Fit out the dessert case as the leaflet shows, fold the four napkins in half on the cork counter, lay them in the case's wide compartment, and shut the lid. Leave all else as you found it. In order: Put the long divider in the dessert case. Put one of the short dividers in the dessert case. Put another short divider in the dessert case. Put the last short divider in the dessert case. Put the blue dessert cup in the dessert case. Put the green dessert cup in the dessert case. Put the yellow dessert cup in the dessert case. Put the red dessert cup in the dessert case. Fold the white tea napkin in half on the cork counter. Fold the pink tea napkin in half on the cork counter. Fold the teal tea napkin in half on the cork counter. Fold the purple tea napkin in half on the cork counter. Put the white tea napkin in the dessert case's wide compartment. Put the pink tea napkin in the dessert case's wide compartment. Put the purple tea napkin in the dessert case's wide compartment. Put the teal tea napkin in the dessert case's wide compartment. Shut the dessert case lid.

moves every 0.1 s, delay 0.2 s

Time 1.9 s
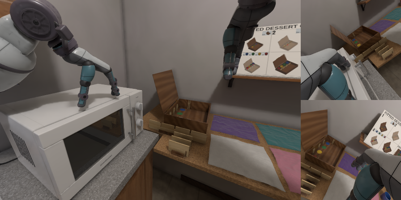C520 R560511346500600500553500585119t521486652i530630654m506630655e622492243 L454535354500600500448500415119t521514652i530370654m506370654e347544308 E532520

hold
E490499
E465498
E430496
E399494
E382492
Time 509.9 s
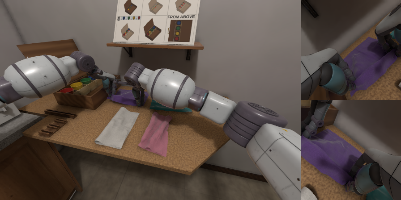C532 R481602406501600500512500599000t522549654i530577654m506562655e574562316 L436592417500600500458500409000t522449654i529432655m505437655e359551301 E510532

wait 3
Rt500512496i500497500m501494498
R501501501t500514495i500497499m501494497
Ri500496499
hold
R500501500
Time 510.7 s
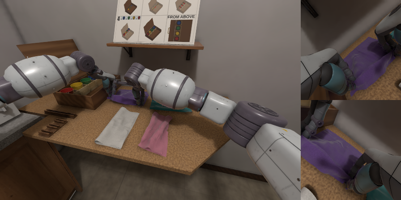C532 R481603406501600500512500599000t523553653i530574653m505562655e574562316 L436592417500600500458500409000t522449654i529432655m505437655e359551301 E510532

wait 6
R500500500
R500498500
R500495500
R500492499
R500489497 L500499499
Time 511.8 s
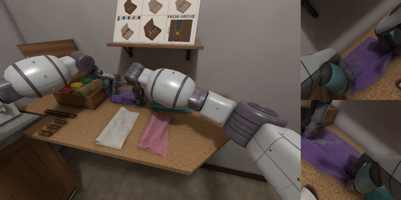C532 R481602406501600500512500599000t524554653i530574653m505562655e574562316 L436592417500600500458500409000t522449654i529432655m505437655e359551301 E510532

R500487495
R499486493500500501500 L500498498
R499486492
R499487491 L499498497
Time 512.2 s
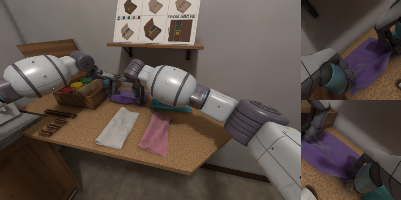C532 R481598405501600500512500599000t524554653i530574653m505562655e574561316 L436592416500600500458500409000t522449654i529432655m505437655e359551301 E510532

R498488490 L499498494
R498490487e504494500 L498497490
R497492485e506495499 L497497487
R497494484e505497499 L496497484
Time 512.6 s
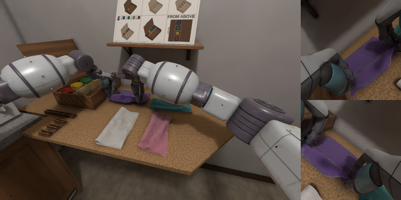C532 R480593402500600500512500599000t524554653i530574653m505562655e575559316 L435591415500600500458500409000t522449654i529432655m505437655e358551300 E510532

R497495484499500500500e504499499 L496497483
R497495484e504499499 L496497483
R497496484 L496497484
R498496487 L497498488
